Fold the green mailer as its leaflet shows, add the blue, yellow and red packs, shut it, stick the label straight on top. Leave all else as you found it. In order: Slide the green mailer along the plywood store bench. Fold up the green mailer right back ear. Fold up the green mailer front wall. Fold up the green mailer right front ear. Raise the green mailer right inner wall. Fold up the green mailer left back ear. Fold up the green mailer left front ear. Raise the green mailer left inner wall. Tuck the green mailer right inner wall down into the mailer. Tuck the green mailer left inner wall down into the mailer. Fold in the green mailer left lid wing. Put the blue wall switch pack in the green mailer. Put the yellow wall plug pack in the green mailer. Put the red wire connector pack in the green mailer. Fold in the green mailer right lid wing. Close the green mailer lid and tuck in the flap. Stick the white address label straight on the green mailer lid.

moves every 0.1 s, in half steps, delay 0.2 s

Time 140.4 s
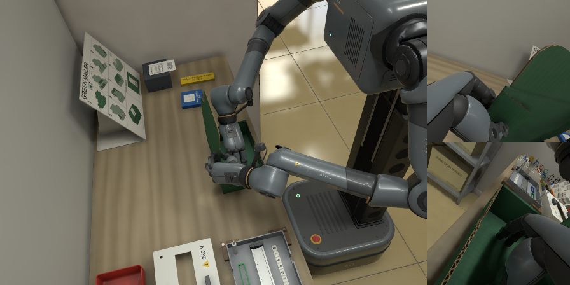C549 R493740440499600498516498401085t516499625i528600625m506600625r487540566e531675539 L477707416477542588597501525002t516466621i524448623m506447623r486458557e598679357

Rt500498500
Rt500497500
Rt500493498i500503500m500503500 L500502498t501482494i499510496m500511495
Rt500493498 L503502494t500496499i500503499m500503499
Rt501493498 L503504492t500501500i500499500m500499500
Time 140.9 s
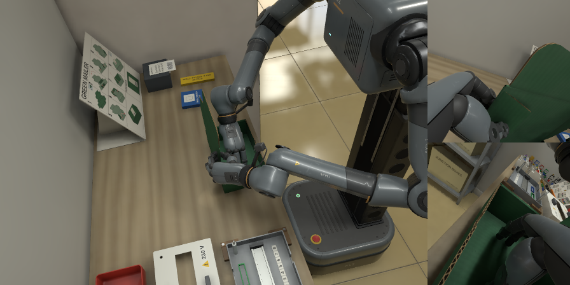C549 R493740440499600498516499401085t517499625i528600625m506600624r487540566e531674539 L477707416477542588597500525002t516466621i524448623m506447623r486458557e599679357

Rt500496499 L503504492t500501500i500499500m500498500
L503504492t499501499i500498499m500498499
L505502493t500502499i500498499m500498499
L505502495t500506500i501490500m500490500r500501502
L503502494t500513501i502483500m500481500r500501505
